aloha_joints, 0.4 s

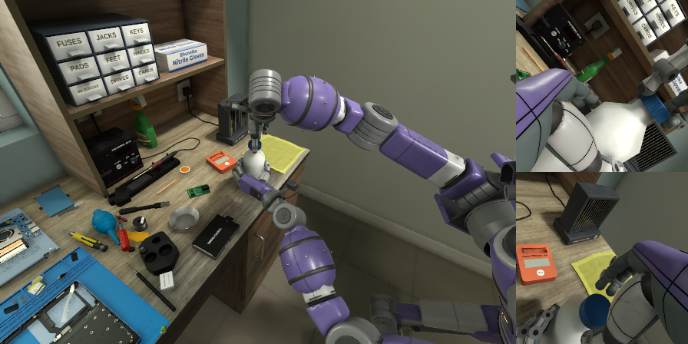R joints 148 16 -88 44 -122 114 -88, 698 -241 943, 0 0 -100, 22 -98 0, 53, tips 15 13 124, 23 80 125, 6 81 125, -10 40 66. L joints 97 -2 -58 71 -1 -22 135, 696 -237 866, 21 -98 0, -98 -21 0, 61, tips 16 -10 125, 21 -85 125, 4 -86 125, -12 -86 122. Torso joints 187. Camera 561 341 1337, 16 -75 -65, -97 -25 6
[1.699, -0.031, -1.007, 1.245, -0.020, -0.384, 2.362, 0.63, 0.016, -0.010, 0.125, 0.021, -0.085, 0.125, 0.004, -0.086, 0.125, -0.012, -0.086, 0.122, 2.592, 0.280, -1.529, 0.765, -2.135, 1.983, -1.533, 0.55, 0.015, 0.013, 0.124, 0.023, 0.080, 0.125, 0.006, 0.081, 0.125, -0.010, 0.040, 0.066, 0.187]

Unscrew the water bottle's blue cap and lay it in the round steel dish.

[1.700, -0.029, -1.008, 1.247, -0.018, -0.384, 2.362, 0.47, 0.016, -0.028, 0.123, 0.021, -0.075, 0.124, 0.004, -0.082, 0.124, -0.012, -0.082, 0.122, 2.594, 0.279, -1.529, 0.763, -2.135, 1.982, -1.537, 0.42, 0.015, 0.019, 0.124, 0.023, 0.073, 0.126, 0.006, 0.074, 0.125, -0.010, 0.040, 0.066, 0.187]
